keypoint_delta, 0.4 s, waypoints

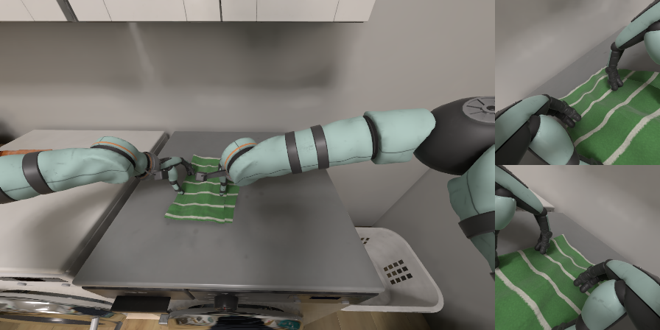R -76 363 330, -28 96 1, -12 -5 99, 59, tips 13 3 105, 18 75 106, 3 75 105. L -181 363 334, 28 96 1, -14 5 -99, 59, tips 13 -3 104, 18 -75 106, 3 -75 105. Base. Head 0 24. Camera 467, 0 66 75, 100 0 0

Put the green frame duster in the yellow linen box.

R501502500500500495499500504t500500500m500500500 L501505500499500493499501503t500500500i500501500m500500500 B500500500 E501500
